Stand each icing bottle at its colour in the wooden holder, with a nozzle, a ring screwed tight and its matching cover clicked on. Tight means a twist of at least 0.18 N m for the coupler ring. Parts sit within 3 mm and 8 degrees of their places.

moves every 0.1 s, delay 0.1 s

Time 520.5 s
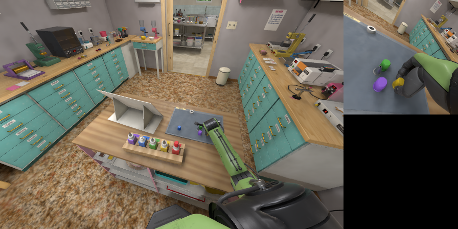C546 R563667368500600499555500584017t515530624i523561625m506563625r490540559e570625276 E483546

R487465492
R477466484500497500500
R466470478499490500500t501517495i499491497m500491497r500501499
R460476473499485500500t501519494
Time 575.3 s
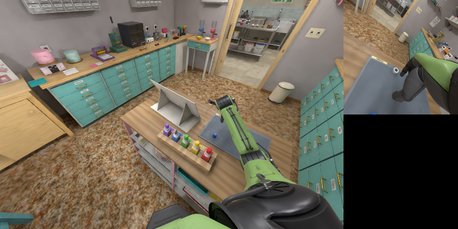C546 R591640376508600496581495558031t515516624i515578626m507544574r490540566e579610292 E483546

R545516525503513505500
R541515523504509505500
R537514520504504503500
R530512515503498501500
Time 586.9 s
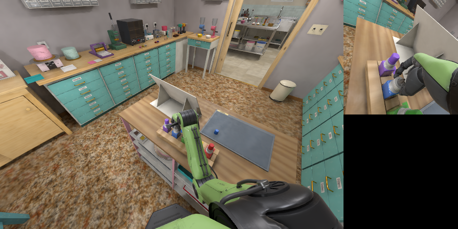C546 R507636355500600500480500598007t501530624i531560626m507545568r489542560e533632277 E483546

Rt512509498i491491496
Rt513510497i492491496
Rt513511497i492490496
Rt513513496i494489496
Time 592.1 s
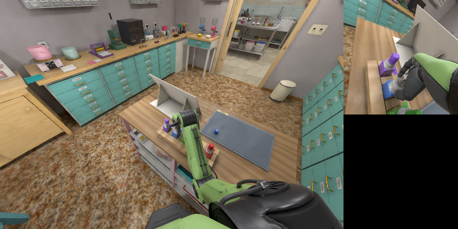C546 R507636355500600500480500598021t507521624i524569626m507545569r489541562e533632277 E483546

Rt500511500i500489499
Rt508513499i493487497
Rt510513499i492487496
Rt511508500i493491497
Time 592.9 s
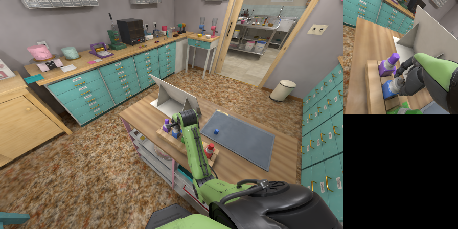C546 R507636355500600500480499598009t502529625i529561626m507545569r489541562e533632277 E483546

Rt513510497i491490496
Rt513512496i493489496
Rt511514496
Rt509515496
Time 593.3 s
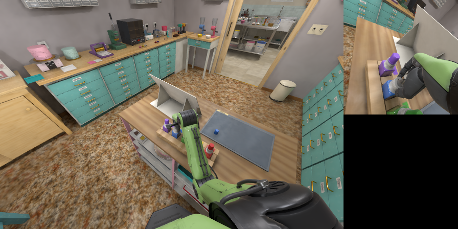C546 R507636355500600500480500598016t512524625i518565626m507545569r489541562e533632277 E483546

Rt502499500i498502500
Rt501496500i498505500
Rt499496500i500505500
R500500500t493498500i506502500
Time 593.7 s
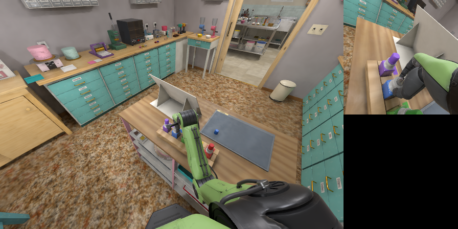C546 R507636355500600500480500598019t517523625i515568626m507545569r489541562e533632277 E483546

Rt485502500i514498500
Rt481507500i517493500
Rt486509500i512491500
Rt496510499i504490499
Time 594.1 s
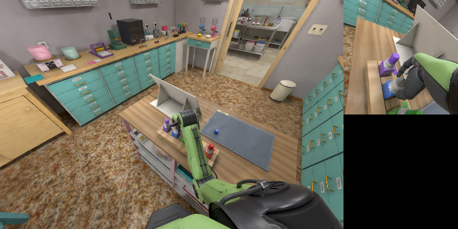C546 R507636355500600500480500598019t503522625i528568626m507545569r489541562e533632277 E483546

Rt506512499i496488498
Rt510513499i492487497
Rt511508500i493490497
Rt511507500i493491497
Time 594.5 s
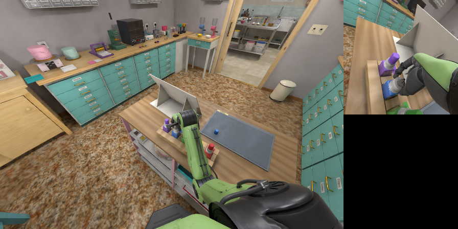C546 R507636355500600500480500598006t499532624i531559626m507545569r489541562e533632277 E483546

Rt512508499
Rt513508498i493491496
Rt513509497i492491495
Rt513510497i491491496
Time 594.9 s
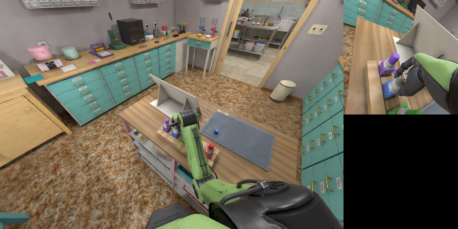C546 R507636355500600500480499598010t503528625i528561626m507545569r489541562e533632277 E483546

Rt513512497i492490496
Rt512513497i494488497
Rt510514496
Rt504500499i497501500
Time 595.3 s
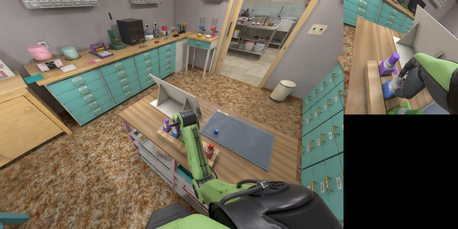C546 R507636355500600500480500598016t513524625i517565626m507545569r489541562e533632277 E483546

Rt502497499i499504499
Rt500496500i499505500
Rt496497500i503503500
R500500500t488500500i511500500
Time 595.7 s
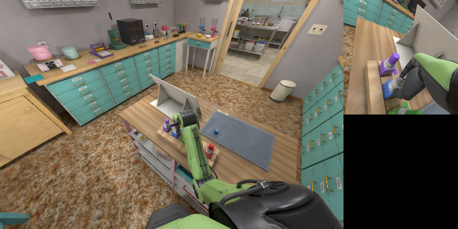C546 R507636355500600500480500598021t517521624i515569626m507545569r489541562e533632276 E483546

Rt482505500i516494500
Rt483509500i516492500
Rt492510500i508491500
Rt502512499i499489498
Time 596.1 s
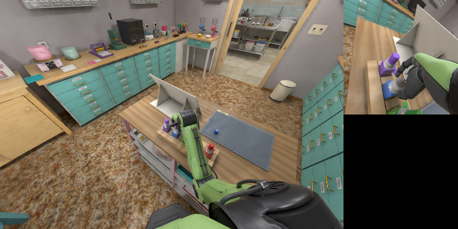C546 R507636355500600500480500598017t500524625i530566626m507545569r489541562e533632277 E483546

Rt510513499i493487497
Rt512509500i493490497
hold
Rt511507499i493491496
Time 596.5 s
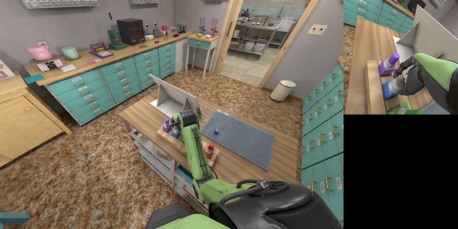C546 R507636355500600500480500598006t500532624i531560626m507545569r489541562e533632277 E483546

Rt511508498i492491496
Rt512508498i491491496
Rt513509497i491491496
Rt513511497i492490496
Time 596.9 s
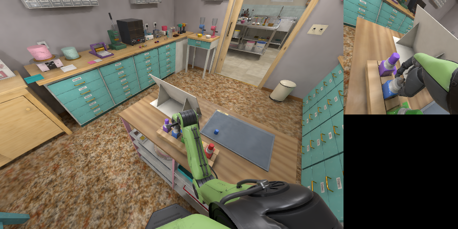C546 R507636355500600500480500598011t504528625i526563626m507545569r489541562e533632276 E483546

Rt513512496i494489496
Ri496488497
Rt506501499i497501500
Rt503498500i498503500
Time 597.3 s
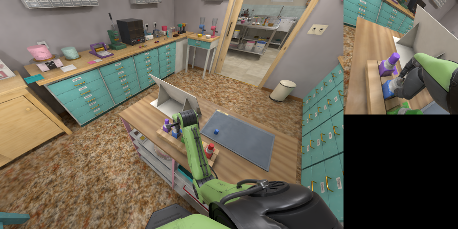C546 R507636355500600500480500598016t515524624i516566626m507545569r489541562e533632276 E483546

Rt502496500i499504500
R500500500t499497500i501503500
Rt491499500i508501500
Rt484504500i515497500
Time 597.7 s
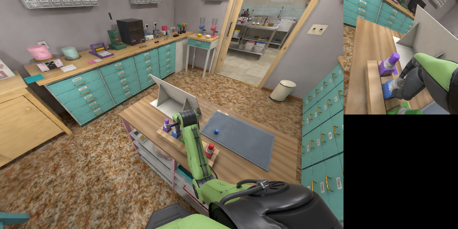C546 R507636355500600500480500598022t517521624i515570626m507545569r489541562e533632277 E483546

Rt481508500i517493500
Rt488509500i511492500
Rt498510500i502490499
Rt507512499i495487497
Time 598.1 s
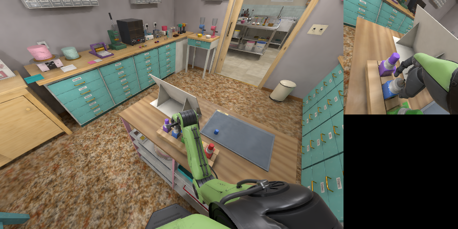C546 R507636355500600500480500598013t498526625i533564626m507545569r489541562e533632277 E483546

Rt510513498i492487496
Rt511508500i493490497
Rt511507500i493491497
Rt512507499i493491496
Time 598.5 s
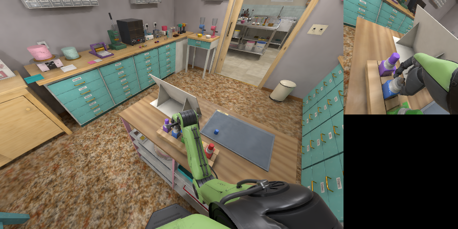C546 R507636355500600500480500598006t500531624i531560626m507545569r489541562e533632276 E483546

Rt512508498i492491496
Rt513509497i491491496
Rt513510497i491490496
Rt513512496i493489496
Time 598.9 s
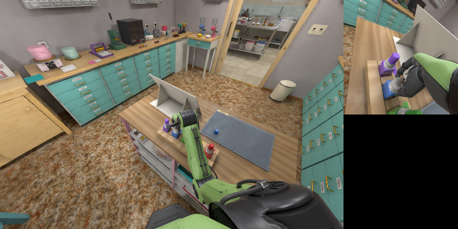C546 R507636355500600500480500598013t506527625i525563626m507545569r489541562e533632276 E483546

Rt511513496i495488496
Rt509514497
Rt503500500i497502500
Rt502497500i499505500
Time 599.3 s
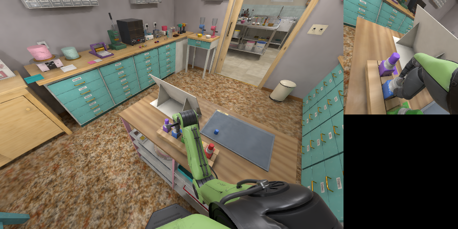C546 R507636355500600500480500598016t516524624i516565626m507545569r489541562e533632276 E483546

Rt500496499i499505500
R500500500t494497500i505503500
Rt486501500i512499500
Rt481507500i517494500
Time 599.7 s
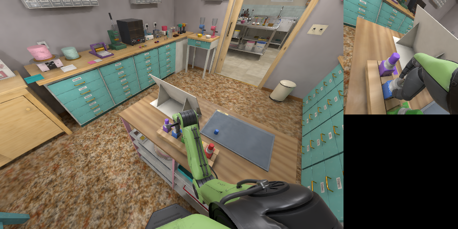C546 R507636355500600500480500598023t516520624i515570626m507545569r489541562e533632276 E483546

Rt484509500i514492500
Rt494510500i506491500
Rt504512499i497489498
Rt510514499i492486497
